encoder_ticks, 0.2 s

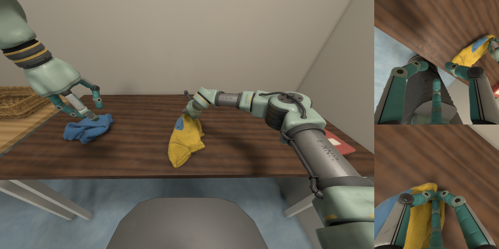R joints 94 15 -105 72 -127 56 -44, 726 -16 858, 61 23 -76, 21 -97 -12, 1, tips 0 -12 145, 3 1 146, -8 3 144. L joints 129 60 -94 112 -106 119 -5, 420 287 1080, 20 -14 -97, 92 -32 24, 40, tips 0 28 147, 24 -14 147, -25 -14 147. Torso joints 247. Base. Head 0 40. Camera 111 2 1292, 76 0 -65, 0 -100 0
3123,2213,854,2865,604,2682,1550,1,0,-12,145,3,1,146,-8,3,144,3515,2731,981,3319,847,3404,1989,40,0,28,147,24,-14,147,-25,-14,147,247,0,0,2048,2048,2504

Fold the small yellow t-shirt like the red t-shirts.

3122,2213,854,2865,604,2681,1550,38,0,16,125,-32,-19,109,24,-14,114,3501,2718,983,3328,853,3391,1989,30,0,22,145,17,-10,144,-17,-10,144,247,0,0,2048,2048,2504
